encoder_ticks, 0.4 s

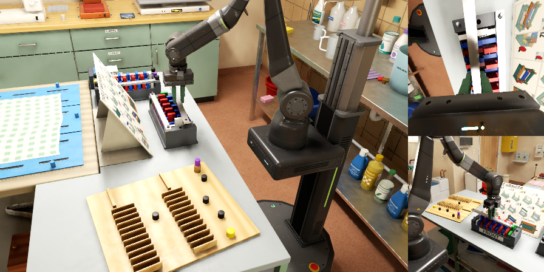R joints 23 29 95 0 55 -109, 437 -228 977, 0 1 -100, 100 -6 0, 19. Torso joints 467. Base. Camera 730 931 1630, -27 -78 -57, -95 31 3
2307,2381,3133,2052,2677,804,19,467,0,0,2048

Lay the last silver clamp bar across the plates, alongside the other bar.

2364,2385,3132,2052,2673,692,0,467,0,0,2048
